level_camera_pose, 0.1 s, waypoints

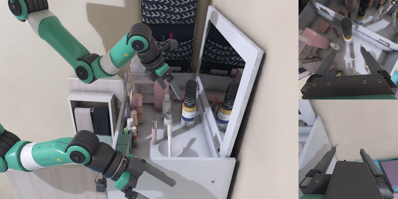R 48 515 392, 83 54 -14, -17 0 -99, 80. L 76 407 739, 42 86 29, 57 0 -82, 80. Base. Camera 1707, 0 51 86, 100 0 0
R512629348583554486483500401080 L519602435542586529557500418080 B500500500

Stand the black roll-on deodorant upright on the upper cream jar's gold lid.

done
